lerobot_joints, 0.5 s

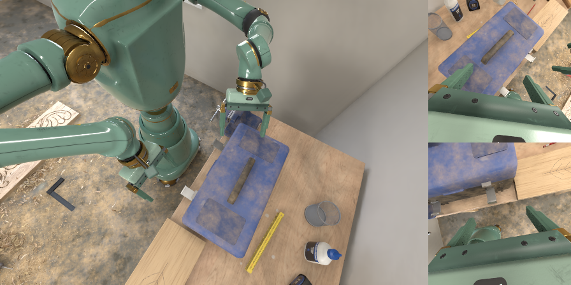R joints 3 106 -12 143 -132 66 44, 355 -354 203, 42 -1 -91, 1 -100 2, 110. L joints 82 4 -67 88 -142 92 -10, 496 -127 285, 29 -50 -81, -87 -50 0, 110. Torso joints 412. Camera 530 -432 788, -16 41 -90, 87 49 8
{"right_j1.pos": 3.1, "right_j2.pos": 106.0, "right_j3.pos": -12.0, "right_j4.pos": 142.7, "right_j5.pos": -132.2, "right_j6.pos": 65.7, "right_j7.pos": 43.9, "right_grip.pos": 100, "left_j1.pos": 82.2, "left_j2.pos": 4.4, "left_j3.pos": -67.5, "left_j4.pos": 87.8, "left_j5.pos": -141.6, "left_j6.pos": 91.6, "left_j7.pos": -9.6, "left_grip.pos": 100, "t1.pos": 412.3}

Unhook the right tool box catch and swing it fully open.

{"done": true}
